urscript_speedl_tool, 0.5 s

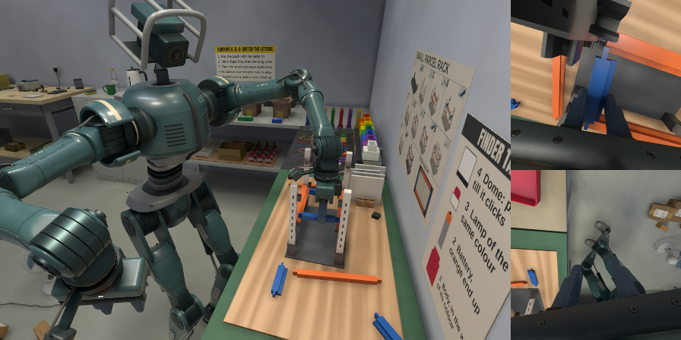R -229 407 325, -8 94 34, -99 -5 -10, 41. L 181 497 688, -1 100 -4, 22 4 97, 26. Base. Camera 645, -1 45 89, 100 3 0

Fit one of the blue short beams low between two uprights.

speedl(in_tool([0.000, 0.000, 0.000, 0.00, 0.00, 0.00]), a=5) # right
rq_move(160) # right
speedl(in_tool([-0.001, -0.008, 0.005, 0.00, 0.00, -0.02]), a=5) # left
rq_move(252) # left
set_base([0.000, 0.000, 0.000])
